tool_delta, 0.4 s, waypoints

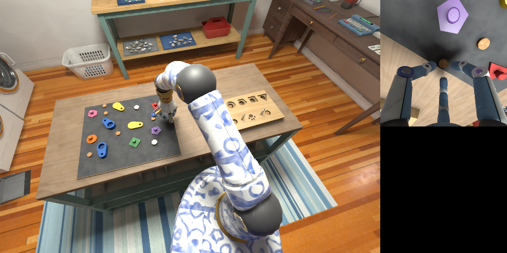R -111 723 516, -1 100 1, -34 -1 94, 35, tips 0 -26 147, 22 13 147, -22 12 146. Base. Camera 775, 0 85 53, 100 0 0

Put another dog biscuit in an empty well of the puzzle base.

R502501527501500500499t500500500i500500500m500500500
